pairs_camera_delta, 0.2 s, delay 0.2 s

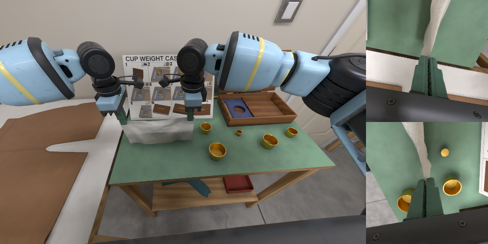R 26 -19 478, 0 69 73, -6 -72 69, 2. L -212 -5 467, 0 70 72, 8 71 -70, 2. Base. Camera 485, 0 -69 -73

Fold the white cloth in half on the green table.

R: position x=+0 y=-13 z=+5 rotation rx=+0.0 ry=+0.0 rz=-0.7 grip=-2 | L: position x=+0 y=-14 z=+5 rotation rx=+0.2 ry=-0.1 rz=+0.1 grip=-1 | base forward=+0 left=+0 turn_left=+0.0
